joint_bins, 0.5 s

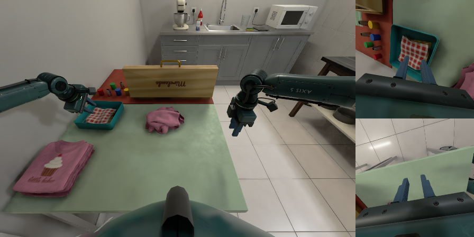R joints 97 46 -107 97 -86 77 -40, 482 -223 942, 0 1 -100, -100 0 0, 30. L joints 86 57 -97 73 83 -52 -75, 625 409 938, 48 -3 -88, -88 6 -48, 30. Torso joints 415. Base. Head 0 43. Camera 112 0 1348, 73 0 -68, 0 -100 0

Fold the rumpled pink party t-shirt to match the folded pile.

128 128 128 128 128 128 128 70 139 132 130 154 117 110 152 69 128 128 128 128 128 128
